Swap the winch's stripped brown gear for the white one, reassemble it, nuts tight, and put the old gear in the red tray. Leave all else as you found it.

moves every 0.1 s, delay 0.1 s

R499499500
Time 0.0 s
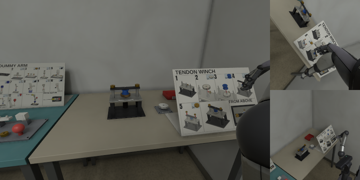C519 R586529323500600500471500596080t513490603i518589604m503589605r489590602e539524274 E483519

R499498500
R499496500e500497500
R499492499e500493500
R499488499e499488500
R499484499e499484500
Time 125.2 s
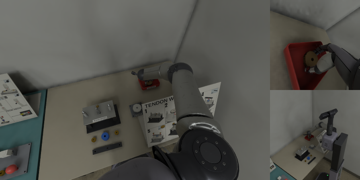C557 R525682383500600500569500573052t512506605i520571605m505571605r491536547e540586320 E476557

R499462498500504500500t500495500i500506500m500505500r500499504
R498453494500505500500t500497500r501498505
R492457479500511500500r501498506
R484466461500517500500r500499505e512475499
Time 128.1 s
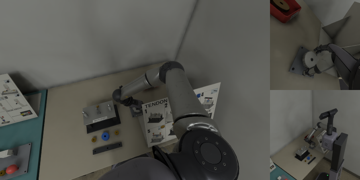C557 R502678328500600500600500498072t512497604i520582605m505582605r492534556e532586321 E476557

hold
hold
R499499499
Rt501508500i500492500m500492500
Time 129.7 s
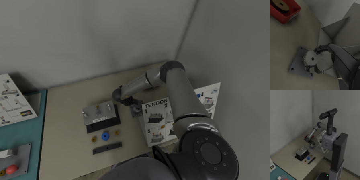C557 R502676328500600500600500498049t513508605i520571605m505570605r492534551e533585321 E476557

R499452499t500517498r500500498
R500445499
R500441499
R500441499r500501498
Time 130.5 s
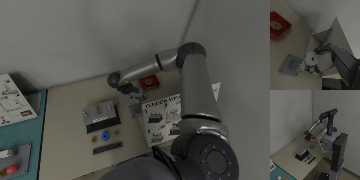C557 R502644328500600500600500498049t513509605i520571605m505570605r492535548e542566321 E476557

hold
hold
R500498499
hold
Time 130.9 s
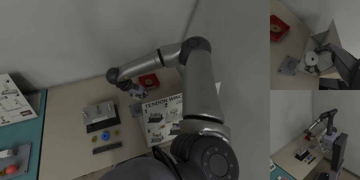C557 R502638328500600500600500498049t513509605i520571605m505570605r492536547e543561321 E476557

hold
B499503500
B497512500
B494525500
B491538500
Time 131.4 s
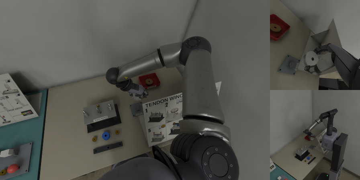C558 R502638328500600499600500498049t513509605i520571605m505570605r492536547e542561320 E476557

B488548500
B486556500
B485562500
B484564500
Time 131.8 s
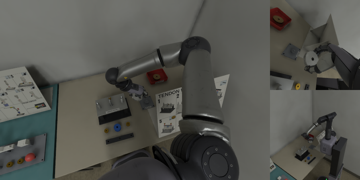C557 R502638328500600500600500498049t513509605i520571605m505570605r492536547e545561323 E476557

B485563500
B486558500
B487551500
B489542500
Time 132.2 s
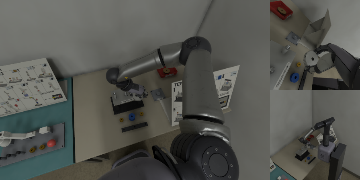C557 R503638328501600500600499498049t513509605i520571605m505570605r492536547e546561323 E476557

B492531500
B496517500
hold
hold
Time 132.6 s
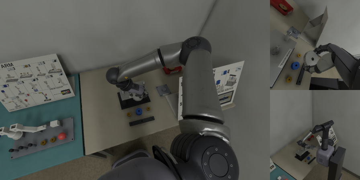C557 R503638328501600500600499498049t513509605i520571605m505570605r492536547e544561322 E476557

hold
hold
hold
hold
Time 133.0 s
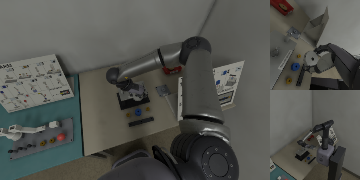C557 R502638328500600500600500498049t513509605i520571605m505570605r492536547e543561320 E476557

hold
hold
R497499507500490500500
R494499515500479500500
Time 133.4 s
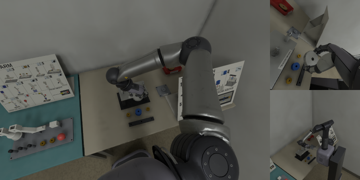C557 R502638328500600499600500498049t513509605i520571605m505570605r492536547e543561320 E476557

R491499525500466500500
R489499532500458500500
R489498536501453500500
R488499537501451500500
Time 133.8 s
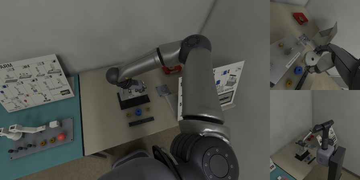C557 R500638336500600499594500534049t513509605i520571605m505570605r492536547e542559320 E476557

R488500537501451500500
R489503535501453500500
R492508526501464500500
R495513516501477500500
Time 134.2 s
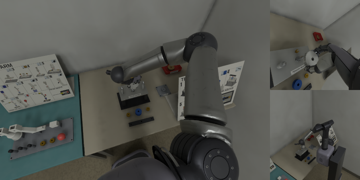C557 R497639347500600500569500573049t513509605i520571605m505570605r492536547e544557320 E476557

R497512507
hold
hold
hold
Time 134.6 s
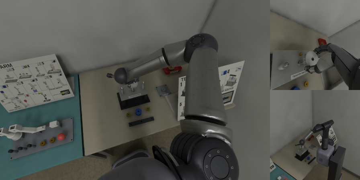C557 R495642351500600500553500585049t513509605i520571605m505570605r492536547e545558319 E476557

hold
R500504499
R500509499e499509502
R499513499
R499515499
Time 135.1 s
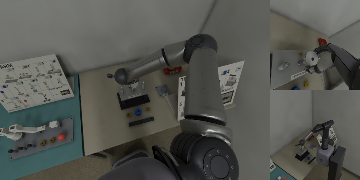C557 R496644351500600500553500585049t513509605i520571605m505570605r492536547e545559320 E476557

R499515499
R499514498
R499509499
hold
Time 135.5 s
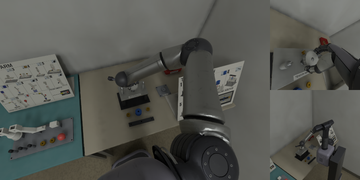C557 R495649351500600500553500585049t513508605i520570605m505570605r492536547e544562321 E476557

R500501499
hold
hold
R500504499
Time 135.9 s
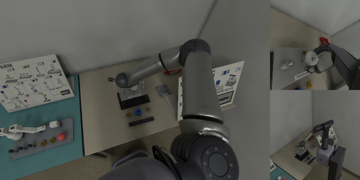C557 R495650351500600500553500585049t513508605i520570605m505570605r492536547e544563321 E476557

R500509499
R499514499
R499515499
R499515499
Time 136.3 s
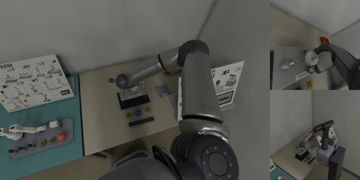C557 R496653351500600500553500585049t513508605i520570605m505570605r492536547e543564321 E476557

R499513499
R499509499
hold
hold
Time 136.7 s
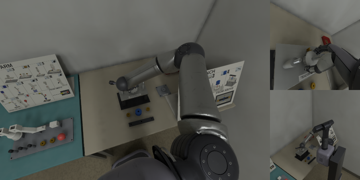C557 R495657351500600500553500585049t513508605i520570605m505570605r492536547e541567322 E476557

hold
R500500499500498500500t501513499i499493500m500494499
R500499499500496500500t500504500i500498500m500498500
R500499499500495500500t500499500i500501500m500501500
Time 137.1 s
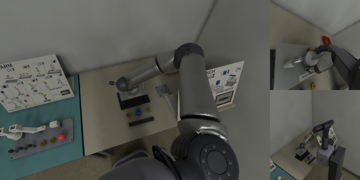C557 R495658351500600500552500585050t513508605i520571605m505570605r492536547e541567322 E476557

R500498499500495500500t500498500i500502500m500502500
R499491499500499500500t500497500i500503500m500503500
R499481499500504500500t500496500i500504500m500504500
R499466499500505500500t499491500i500509500m500510500r500499504
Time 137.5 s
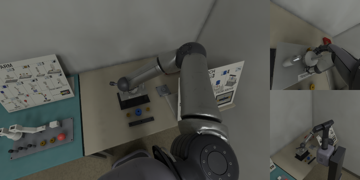C557 R496657351500600500549500587055t513505605i520573605m505573605r492536547e542566321 E476557

R500456497r500498505
R503455488r500498507e517479493
R506462477
R511482462r500500503
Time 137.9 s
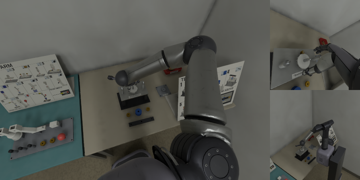C557 R496644350500600500552500585072t512497605i520581605m505582605r492534553e546560320 E476557

R514503452r500500502
R515523448
R514536450
R513545456
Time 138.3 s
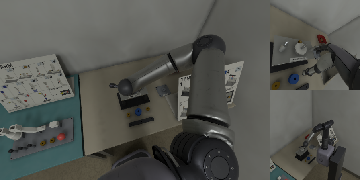C557 R500645336500600500552500585073t512497605i520581605m505582605r492534555e550558319 E476557

R511551462e487535507
R508554473
R504554483
R501545492
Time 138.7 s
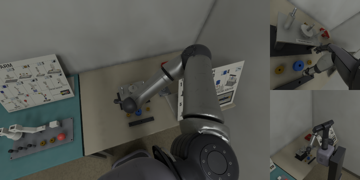C557 R504661324500600500552500585073t512497605i520581605m505582605r492534555e547567321 E476557

R500534496
R500520498
hold
hold
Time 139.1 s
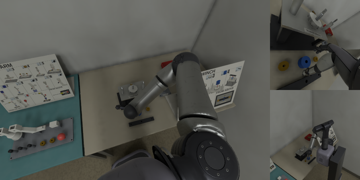C557 R504672323500600500552500585073t512497605i520581605m505582605r492534555e542576322 E476557

hold
R499500499
hold
R499504499500501500500t500504500i500495500m500495500
R499511498500503500500
R499518498500504500500t500504500m500495500
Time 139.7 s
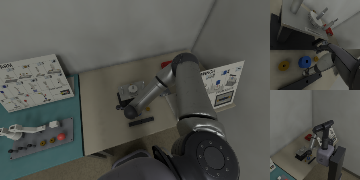C557 R504672323500600500552500585071t512497605i520581605m505581605r492534555e541576322 E476557

R499522498t500504500i500497500m500496500
R499522498t500501500i500499500m500499500
R500520499t500507500i500496500m500496499r500500499
R500515499t500501500i500499500m500499500r500500501
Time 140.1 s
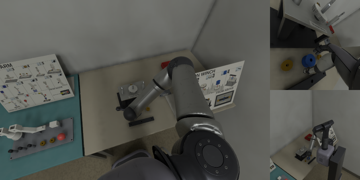C557 R504679323500600500555500583061t512502605i520576605m505576605r492534555e539581322 E476557

Rt500507500i500496500m500496500r500500499
Rt500499500i500501500m500501501r500500501
Rm500501500
hold
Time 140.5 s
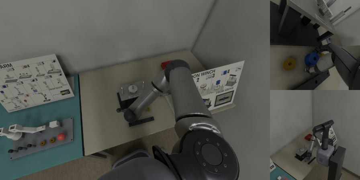C557 R504683323500600500555500583054t513507605i520573605m505573605r492534555e537584321 E476557

hold
Rt500502500i500496500m500496500
Rt500510500i500488500m500488500
Rm500488500
Rt500510500i500488500m500488500
Rt500509500i500488500m500488500
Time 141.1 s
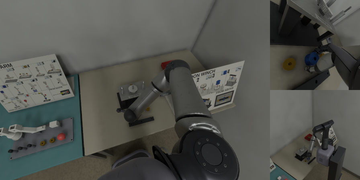C557 R504683323500600500555500583042t512511605i520565606m505566605r492534556e537584321 E476557

Rt500510500i500494500m500495500
Rt500507500i500494500m500499500
Rt500503499i500499499m500497499r500500499
Rt501506498i499496499m500494498r500500498
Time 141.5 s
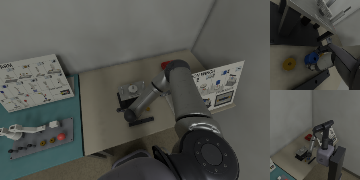C557 R504683323500600500555500583028t512517605i520557606m505560606r492534556e537584321 E476557

Rt501509497i499495498m500493497r500500497
R499499499t501507498i499496499m500495498
R499494500t501508499i499494499m500496499r500500498
R499488500r500500498
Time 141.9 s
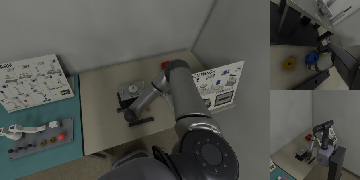C557 R504683323500600500555500583026t512518604i520557605m505557605r492534553e537584321 E476557

R499483500t501509499r500500498
R500481499
R500485499r500500498
Rr500500498
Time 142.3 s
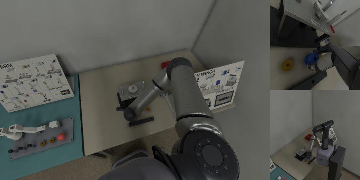C557 R504679323500600500555500583026t513518605i520556606m505557605r492534551e539581322 E476557

Rt501510498r500500498
Ri499494498r500501498
Rm500496499
Ri499493498
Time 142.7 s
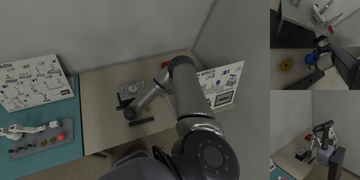C557 R504677323500600500555500583026t513518604i520556606m505557605r492534549e539579322 E476557

R499495499t501510498r500501499e504498500
R499486499t501511498e509493500
R499473500r500501499
R499458500m500495499r500501499
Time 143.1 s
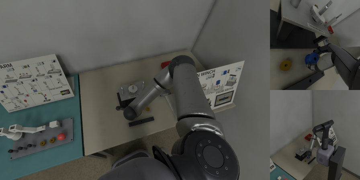C557 R504675323500600500555500583026t513518604i520556605m505557605r492535548e540579322 E476557

R498447504500499500500
R495441510m500495498
R493442521
R489446531500499500500
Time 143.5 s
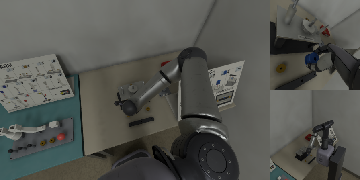C557 R504660324500600500555500584026t513518604i520556605m506556606r492536547e546568321 E476557

R487451539e513472493
R485455545500499500500e508479494
R484464548501499500500
R484477551502499500500
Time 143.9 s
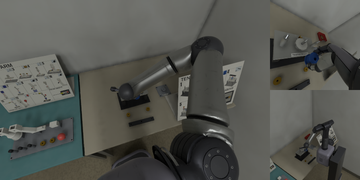C557 R500645335499600500554501584025t513518604i520556605m506556605r492536547e550559319 E476557

R486492544503499500500
R490505530
R494510515
R498508506
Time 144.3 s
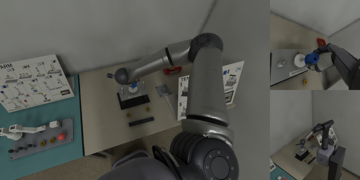C557 R496640350499600502553499585025t513518604i520556605m506556605r492536547e548557319 E476557

R499504501
hold
hold
hold
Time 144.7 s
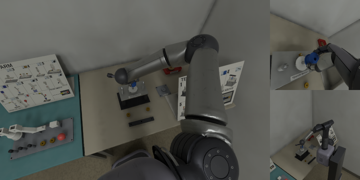C557 R496642352499600502553498585025t513518604i520556605m506556605r492536547e546558320 E476557

R499504499500498499500
R499509499499497498500
R499513499
R499515499499499498500
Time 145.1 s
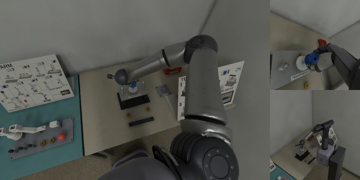C557 R495644352500600502551498586025t513518604i520556605m506556605r492536547e546559320 E476557

R499516499
R499514499
R500510499
hold
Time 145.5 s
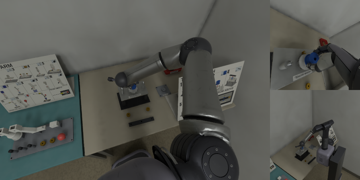C557 R496649352502600501551498586025t513518604i520556605m506556605r492536547e544561321 E476557

R500501499
hold
hold
R499504499
R499508499
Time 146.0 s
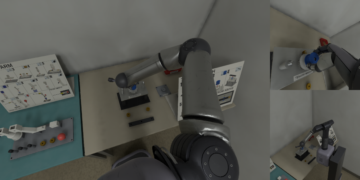C557 R496650352502600501551498586025t513518604i520556605m506556605r492536547e543562321 E476557

R499512499
R499512499
hold
R500504499
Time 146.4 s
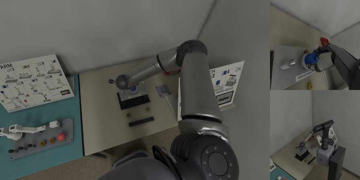C557 R496654352502600501551498586025t513518604i520556605m506556605r492536547e542564321 E476557

hold
hold
R500501499500498500500t500509498i500495499m500497499
R500501499500497500500t500503500i500498500m500499500
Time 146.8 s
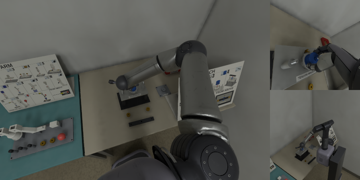C557 R496654352502600501551498586025t513518604i520556605m506556605r492536547e542564321 E476557

R500501499500495500500t500499500i500501500m500501500
R499499499t500498500i499502500m500502500
R499490499499499501500t500497500i499504500m500504500
R499478499498503502500t500496500i500505500m500505500e510491497
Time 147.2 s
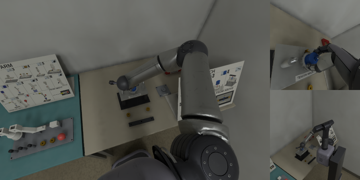C557 R496654352502600501547498588029t513516605i520558605m506558605r492536547e542564321 E476557

R500462497t500489500i500513500m500513500r500499504e517482494
R502454491499500501500t500487500i500515500m500515500e520480492
R507464474500490500500r500500505
R513484455500481500500t500496500r500499505
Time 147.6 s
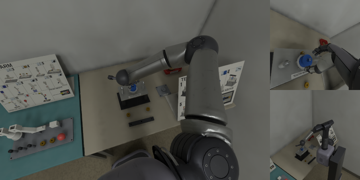C557 R496643350500600500549500587054t512505605i520572606m506571605r492535550e547559320 E476557

R516511445500473500500
R516530442500470500500r500499503
R515542445500469500500r500499502
R514548446499470500500e514527499
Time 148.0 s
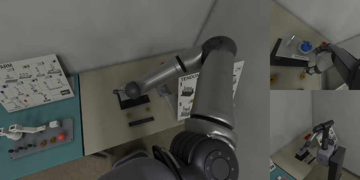C557 R501646335500600500522500597059t512503605i520575606m506575605r492534555e556558317 E476557

R513550449499472500500e509531501
R512550452499474500500e503534502
R512548456500476500500
R511545460500479500500
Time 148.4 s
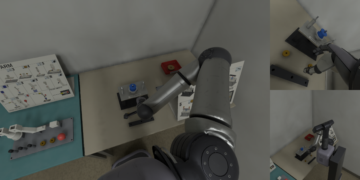C557 R505662319500600500491500600059t512503605i519575606m506575605r492534555e559567317 E476557

R509538467500483501500
R506529475500487501500
R504517484
R501508492500496500500
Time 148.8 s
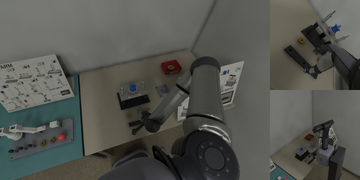C557 R508674308500600500473500596059t512503605i519575606m506575605r492534555e558577318 E476557

hold
hold
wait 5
R500499500
hold
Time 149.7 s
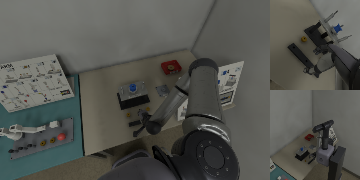C557 R509676307500600500471500596059t512503605i519575606m506575605r492534555e557578318 E476557

R500500500
R499500500
hold
R499501500t500503500i500497500m500496500
R499509500500502500500t500511500i500490500m500490500
R499518500500504500500t500503500i500499500m500498500
R499523500i500499500m500498500
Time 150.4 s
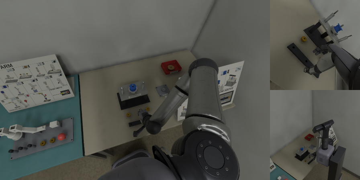C557 R509676308500600500471500596052t512506605i519572606m506571605r492534555e557579318 E476557

R499522500t500503500i500496500m500496500
R499515500t500503500i500496500m500495500
Ri500496500
Rt500504500i500497500
